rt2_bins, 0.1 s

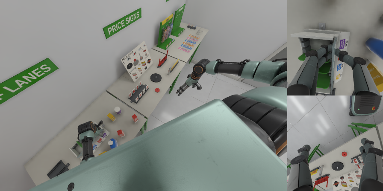R 354 -508 291, 0 0 -100, 0 100 0, 126, tips 0 -75 146, 12 74 147, -12 74 147. L 387 239 79, 8 4 -100, -85 -52 -9, 0, tips 0 6 143, 12 -8 147, -12 -9 146. Base. Camera 108 -32 911, 47 -21 -86, -42 -91 0

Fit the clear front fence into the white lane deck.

0 129 128 128 128 128 128 0 128 128 128 128 128 128 128 128 128 129 128 132 120 123 128 255 128 128 128 128 128 128 128 128 128 128 128 128
